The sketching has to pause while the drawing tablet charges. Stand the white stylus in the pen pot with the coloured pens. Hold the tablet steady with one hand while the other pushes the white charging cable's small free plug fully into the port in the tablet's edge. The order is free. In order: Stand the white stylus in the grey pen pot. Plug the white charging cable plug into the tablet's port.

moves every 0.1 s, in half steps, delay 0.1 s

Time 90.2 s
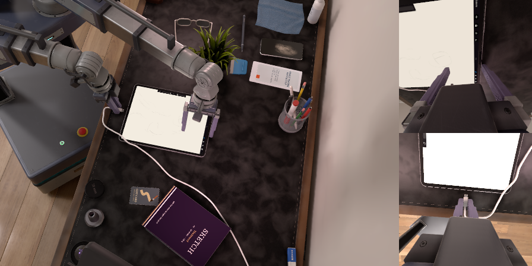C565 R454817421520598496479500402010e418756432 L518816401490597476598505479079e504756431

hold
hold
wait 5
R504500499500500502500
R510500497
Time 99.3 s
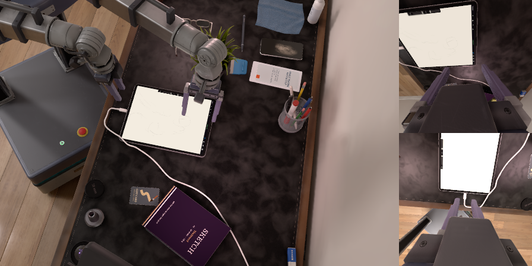C565 R459790420518598496479500402028e424728430 L519789401490597477598505479079e504728430

hold
hold
hold
hold
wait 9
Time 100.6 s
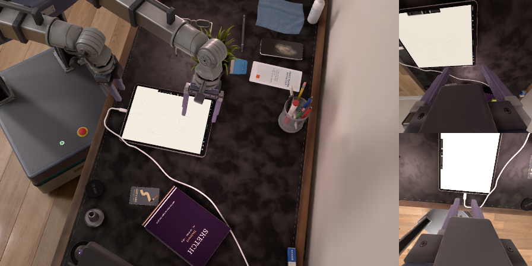C565 R459790420518598496479500402028e424728430 L519789401490597477598505479079e505728430

done
